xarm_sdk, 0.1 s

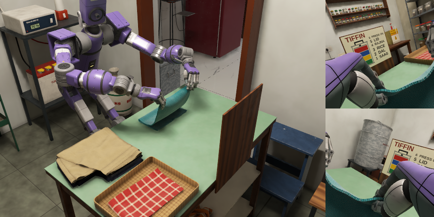R 731 -104 965, 25 47 -85, 84 33 43, 0, tips 17 36 123, 21 49 125, 4 45 124, -12 47 122. L 730 102 964, 25 -47 -85, -84 32 -43, 0, tips 15 -35 124, 21 -49 125, 3 -45 124, -13 -47 121. Base. Camera 1595 -1064 1766, -56 62 -54, 75 66 -2
right.set_servo_cartesian([730.8, -104.4, 964.5, 153.1, -18.3, 120.6])
right.set_gripper_position(0)
right.move_thumb(16.9, 36.5, 123.3)
right.move_index(20.9, 49.0, 125.2)
right.move_middle(3.8, 44.6, 124.3)
right.move_ring(-12.2, 47.0, 121.9)
left.set_servo_cartesian([729.5, 101.5, 963.9, -153.1, -18.2, -120.0])
left.set_gripper_position(0)
left.move_thumb(15.1, -34.7, 123.6)
left.move_index(20.7, -48.8, 125.1)
left.move_middle(2.9, -44.9, 124.2)
left.move_ring(-12.8, -46.7, 121.4)
base.move(0.0, 0.0, 0.0)

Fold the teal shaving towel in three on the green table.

right.set_servo_cartesian([733.7, -104.7, 962.5, 152.5, -17.9, 120.8])
right.move_thumb(19.8, 68.4, 107.5)
right.move_index(18.6, 27.3, 114.0)
right.move_middle(5.5, 36.4, 119.0)
left.set_servo_cartesian([732.3, 101.2, 960.9, -153.1, -18.1, -120.0])
left.move_thumb(18.9, -66.8, 108.5)
left.move_index(18.1, -28.2, 113.8)
left.move_middle(5.1, -37.3, 119.1)
left.move_ring(-12.7, -46.9, 121.1)
